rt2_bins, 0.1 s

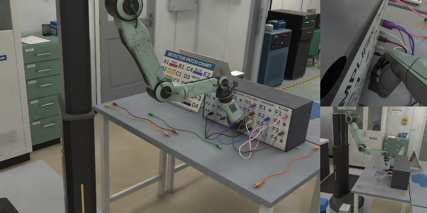R 693 98 41, 23 42 -88, 28 -89 -36, 0, tips 22 41 129, 25 67 131, 8 54 76, -14 51 68. Base. Camera -266 -1411 831, 32 87 -37, 95 -32 4

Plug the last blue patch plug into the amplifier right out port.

0 129 128 128 128 128 128 255 128 129 127 128 128 128 128 128 128 128 128 128 128 128 128
